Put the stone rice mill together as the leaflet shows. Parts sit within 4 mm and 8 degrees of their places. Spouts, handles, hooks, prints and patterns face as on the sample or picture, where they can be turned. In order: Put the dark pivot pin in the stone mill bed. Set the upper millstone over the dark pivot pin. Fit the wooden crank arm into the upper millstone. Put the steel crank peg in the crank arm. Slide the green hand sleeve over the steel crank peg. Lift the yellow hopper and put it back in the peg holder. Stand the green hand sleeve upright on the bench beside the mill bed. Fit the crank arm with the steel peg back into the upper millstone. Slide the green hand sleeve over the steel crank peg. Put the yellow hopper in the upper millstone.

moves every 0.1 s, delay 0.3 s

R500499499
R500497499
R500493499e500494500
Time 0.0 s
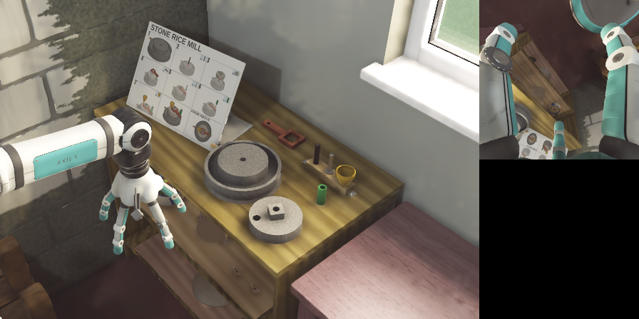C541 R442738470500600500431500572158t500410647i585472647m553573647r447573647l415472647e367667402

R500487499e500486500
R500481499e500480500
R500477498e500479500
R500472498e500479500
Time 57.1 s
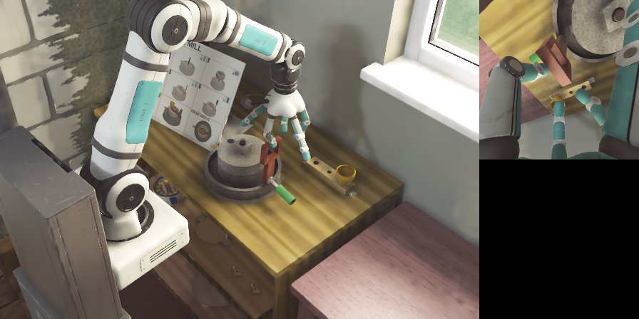C541 R529750556499600498567503574061t500460646i610464632m522531646r477532646l388463630e462636501

R549518503507490504500i501499499
R549519503507490504500r498502500
R547520503507491503500
R541524503507492503500
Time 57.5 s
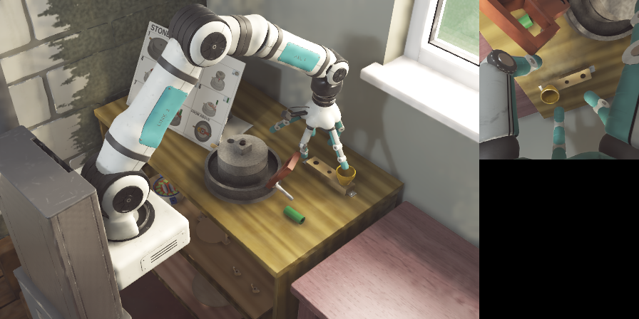C541 R551759558491599506555500583085t500449646i612464629m530541646r470541647l389464631e480649506

R533528502505494502500l498499498
R519527501503497501500
R507521500
R501510499
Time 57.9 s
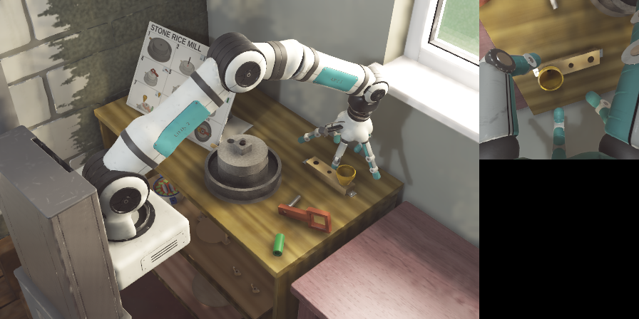C541 R569770559484598514545495589087t500448646i613463629m530542646r469542647l388464631e496667508

R499502500
R499499500500500499500
hold
R499500499t500502500m499499500r501499500
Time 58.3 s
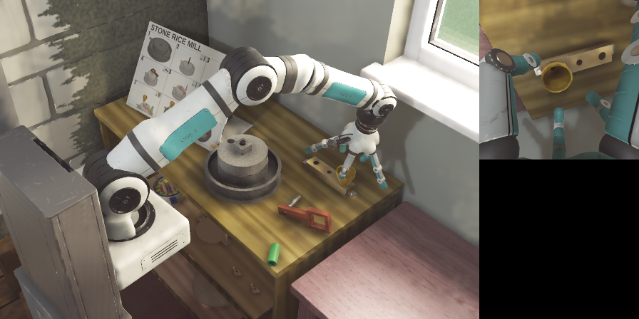C541 R571776559484598515544494589087t500448646i613463629m530542646r469542647l387463629e499671509

R498504500t500505500m497496500r503496500
R498509501t500508500m495493500r505493500
R499516501t500510500m494491500r507491500
R500519500t500511500m493491500r507491500
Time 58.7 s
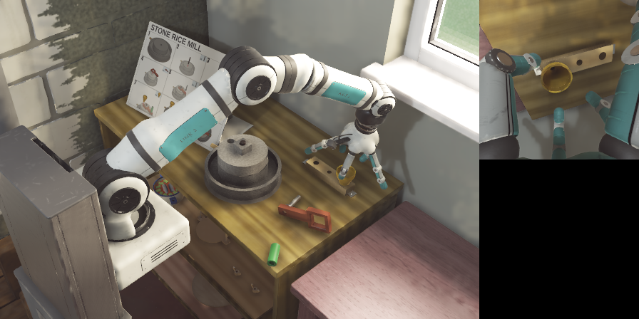C541 R571776559484598515544494590086t500449647i613463629m530541646r470541647l387463629e499671509

R499515499t500511500m493491500r507490500
R499509499t500508500r505494500
R499504499t500504499i499501501m498497499r502497499l501500501
R500499499t500508497i496502504m496494497r504494497l504501503
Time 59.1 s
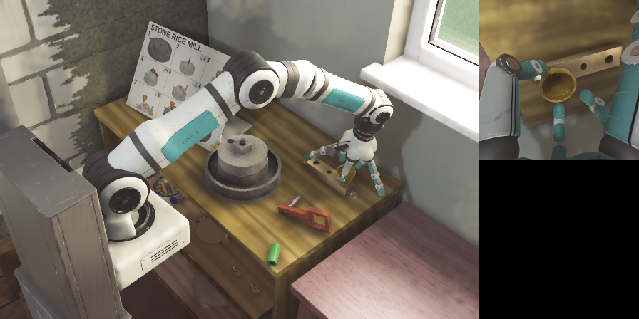C541 R571784560484598515544494590059t500463647i613463629m522530647r478530647l387463629e500675510

R500491499t500513495i494502505m493490496r507491496l507502506
R499482499i494502505l506502505
R498473500i494502505r506491497l506502505
R496467502i494502505l506502505
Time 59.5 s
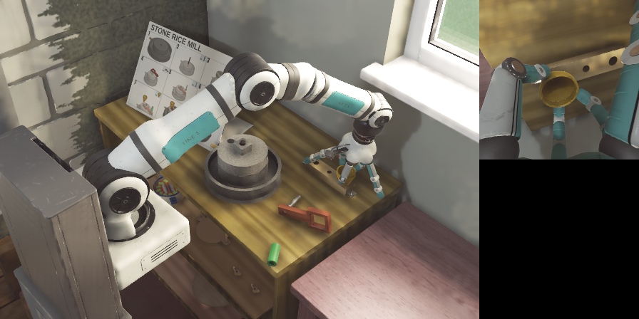C541 R571785560484598515544494590050t500467646i611464631m520527646r480527646l390464631e501675510

R488460511500501500500i494502504l506502505
R478458522501501501500i494502504r506491496l506502504
R466467534501502501500i494502504l505502503
R458481541i493502504
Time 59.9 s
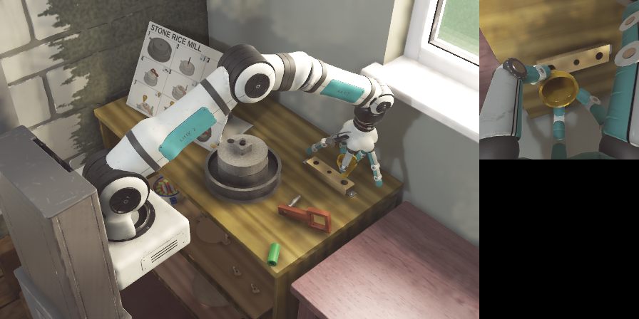C541 R569770562485598515545493589049t500468646i602467638m519527646r481527646l397466638e496667509

R453487543501502501500i493502504l504502503
R450488540501503501500i494502504l505502503
R445488532501502501500i494502503
R440488522501502501500i496501502l501500501
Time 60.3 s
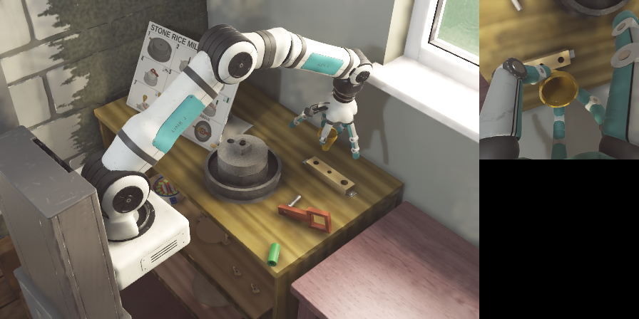C541 R552760579484597516547493588049t500468646i595469642m519527646r481527646l403468641e486658514

R438487510501502501500i499500500l501500500
R437487500501502501500i499500500l501500500
R437488491501502502500l498499499
R438489484501502502500l501500500
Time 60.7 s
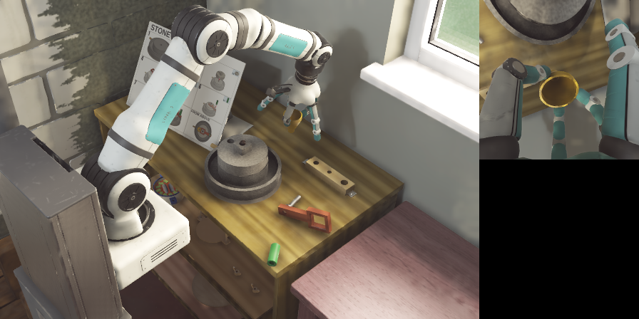C541 R527755590484597518550492586049t500468646i589471645m519527646r481527646l406469643e472648515

R444490483501502501500
R451492485l499500499
R467500489l501501500
R483508493500500501500l502501501
